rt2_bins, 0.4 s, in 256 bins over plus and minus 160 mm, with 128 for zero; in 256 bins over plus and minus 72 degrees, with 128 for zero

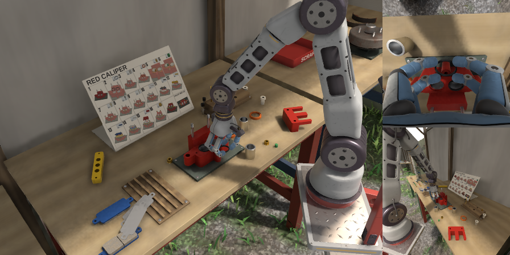R 669 -97 901, 1 0 -100, 67 74 1, 25, tips 18 -22 130, 18 19 130, -18 19 130, -18 -19 131. Base. Camera 626 873 1752, 12 -78 -61, -99 -12 -5

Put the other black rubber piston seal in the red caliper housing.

0 148 84 124 128 128 128 208 128 128 128 128 128 128 128 128 128 128 128 128 128 128 128
